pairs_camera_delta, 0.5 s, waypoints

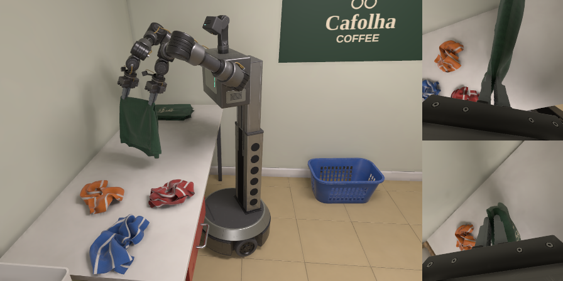R -497 -252 1676, -36 82 45, 55 -21 81, 8. L -321 -205 1570, -35 82 46, 56 -22 80, 7. Base. Camera 1723, -4 -89 -46

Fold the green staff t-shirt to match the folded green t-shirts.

R: position x=+0 y=-10 z=-1 rotation rx=+0.2 ry=+1.2 rz=+0.6 grip=-1 | L: position x=-3 y=-8 z=-5 rotation rx=-0.2 ry=+1.1 rz=+0.8 grip=-1 | base forward=+0 left=+0 turn_left=+0.0
